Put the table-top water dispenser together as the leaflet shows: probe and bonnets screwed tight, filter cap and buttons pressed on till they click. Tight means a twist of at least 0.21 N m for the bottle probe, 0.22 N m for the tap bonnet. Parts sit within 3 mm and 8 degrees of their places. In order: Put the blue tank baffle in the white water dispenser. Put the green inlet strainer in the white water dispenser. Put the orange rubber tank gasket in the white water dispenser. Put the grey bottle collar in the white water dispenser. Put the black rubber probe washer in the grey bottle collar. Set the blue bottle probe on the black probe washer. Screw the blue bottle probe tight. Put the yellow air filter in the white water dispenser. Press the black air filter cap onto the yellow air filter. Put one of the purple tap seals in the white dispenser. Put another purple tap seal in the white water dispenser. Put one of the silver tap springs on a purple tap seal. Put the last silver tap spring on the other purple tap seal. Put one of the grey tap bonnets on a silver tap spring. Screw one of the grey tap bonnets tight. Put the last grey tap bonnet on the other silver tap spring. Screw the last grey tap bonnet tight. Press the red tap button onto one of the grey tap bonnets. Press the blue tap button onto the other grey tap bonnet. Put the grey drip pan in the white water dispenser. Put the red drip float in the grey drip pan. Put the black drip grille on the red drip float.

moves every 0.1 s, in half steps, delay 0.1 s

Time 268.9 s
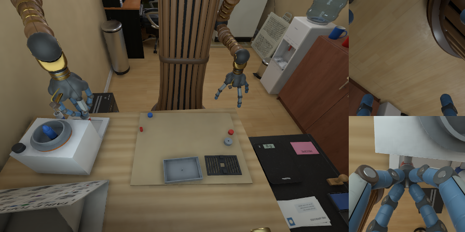C549 R405634369500600500423500564018t500481679i519500680m500519679r481499679e358543459 L606686462511599500403510478196t500610679i610500679m500390679r390500679e584610564

R502492502500424500500i507500499r493501499e498470490
R504496502500410500500m500505500r496501499e498476494
R502498502500408500500
R502498502500408500500e500478492
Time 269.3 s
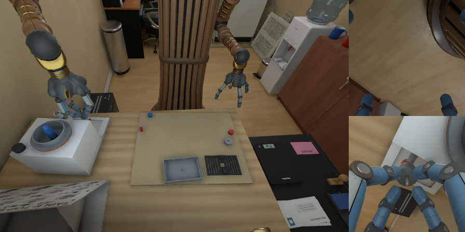C549 R406633369500600500402500520033t500474679i527501679m500526679r473499679e357538458 L606686462511599500403510478196t500610679i610500679m500390679r390500679e584610564

R502498502500408500500
R502498502500408500500e500478492
R502498502500408500500
R502496502500408500500
